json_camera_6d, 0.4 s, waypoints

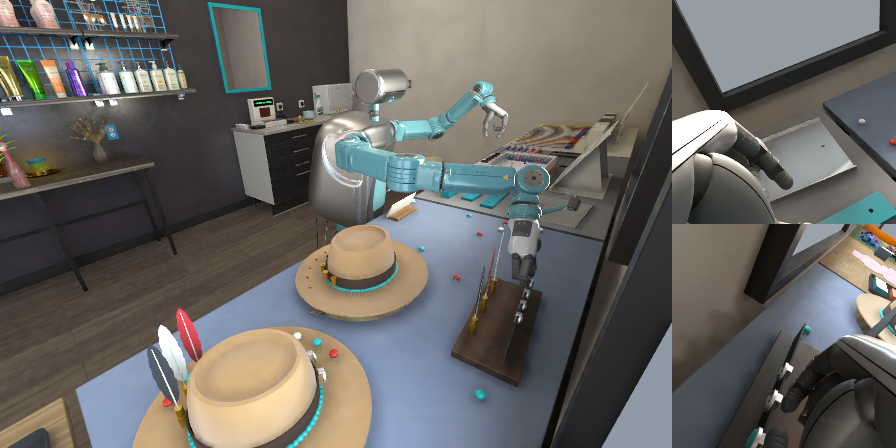R 427 127 672, 24 93 30, -67 38 -64, 8, tips 18 31 106, 18 63 108, 6 43 74. L 664 -379 1282, -24 96 13, -72 -26 64, 21, tips 15 -22 124, 15 -71 126, 6 -44 74. Base. Camera 1320, -6 -90 -44
{"right": {"position": [0.427, 0.127, 0.672], "rotation": [0.704, 0.045, -0.709, -0.670, 0.377, -0.640], "gripper": 0.008, "thumb": [0.018, 0.031, 0.106], "index": [0.018, 0.063, 0.108], "middle": [0.006, 0.043, 0.074]}, "left": {"position": [0.664, -0.379, 1.282], "rotation": [-0.649, -0.062, -0.758, -0.722, -0.263, 0.640], "gripper": 0.021, "thumb": [0.015, -0.022, 0.124], "index": [0.015, -0.071, 0.126], "middle": [0.006, -0.044, 0.074]}, "base": [0.000, 0.000, 0.000]}

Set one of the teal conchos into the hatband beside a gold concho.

{"right": {"position": [0.429, 0.157, 0.688], "rotation": [0.710, 0.042, -0.703, -0.662, 0.379, -0.646], "gripper": 0.008, "thumb": [0.018, 0.030, 0.107], "index": [0.018, 0.063, 0.108], "middle": [0.006, 0.043, 0.074]}, "left": {"position": [0.664, -0.379, 1.282], "rotation": [-0.649, -0.062, -0.758, -0.722, -0.263, 0.640], "gripper": 0.021, "thumb": [0.015, -0.022, 0.124], "index": [0.015, -0.071, 0.126], "middle": [0.006, -0.044, 0.074]}, "base": [0.000, 0.000, 0.000]}
